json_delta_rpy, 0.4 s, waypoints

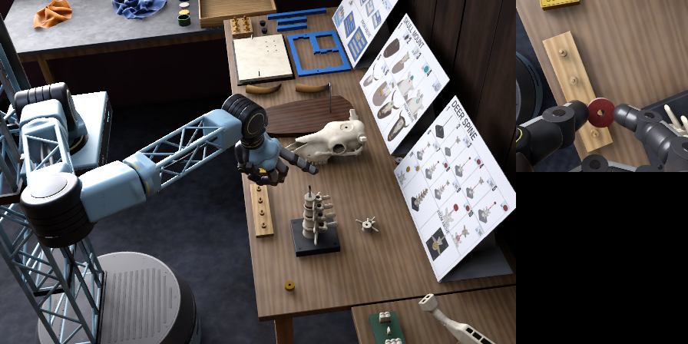R 621 -166 995, 17 23 -96, 90 -43 6, 22, tips 0 -25 175, 30 125 157, 0 21 178, -30 -25 119. Base. Camera 535 -1292 2041, 4 74 -67, 99 -12 -8

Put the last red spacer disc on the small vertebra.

{"arm": {"position": {"x": 70.1, "y": -127.0, "z": 84.2}, "rotation": {"roll": -0.2, "pitch": -0.4, "yaw": -23.6}, "grip": 0.06, "thumb": {"thumb_x": 0.0, "thumb_y": 4.8, "thumb_z": -1.4}, "index": {"index_x": 0.0, "index_y": 2.3, "index_z": -2.7}, "middle": {"middle_x": 0.0, "middle_y": -8.7, "middle_z": -2.7}, "ring": {"ring_x": 0.0, "ring_y": -0.3, "ring_z": 0.8}}}
